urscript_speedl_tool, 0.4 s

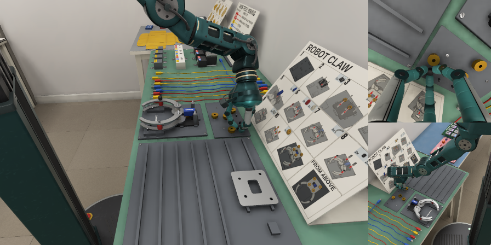R 178 430 574, 0 100 0, -10 0 99, 12, tips 0 -13 153, 13 8 153, -13 7 153. Base. Camera 446, -1 58 81, 100 2 0

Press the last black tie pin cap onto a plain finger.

speedl(in_tool([0.000, 0.000, 0.000, 0.00, 0.00, 0.00]), a=5)
rq_move(222)
set_thumb([0.000, 0.063, -0.042])
set_index([-0.074, -0.043, -0.061])
set_middle([0.075, -0.043, -0.061])
set_base([0.000, 0.000, 0.000])
